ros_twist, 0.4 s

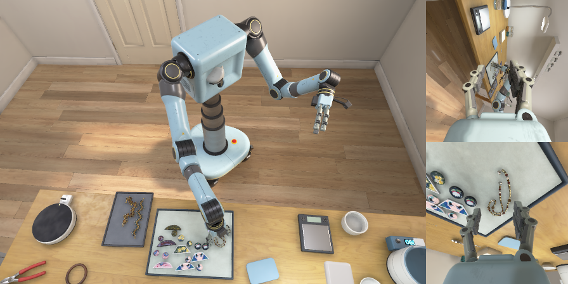R 640 -483 785, 15 -6 -99, 2 100 -6, 65. L 628 74 1011, 48 -78 -40, 21 -34 92, 50. Camera 849 -600 1840, -46 32 -83, 63 77 -6

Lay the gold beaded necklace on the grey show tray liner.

right_twist: {linear: {x: -0.001, y: 0.000, z: -0.002}, angular: {x: 0.00, y: 0.02, z: -0.01}}
right_gripper: {position: 0.065}
left_twist: {linear: {x: 0.001, y: -0.001, z: 0.002}, angular: {x: 0.00, y: 0.00, z: 0.00}}
left_gripper: {position: 0.050}
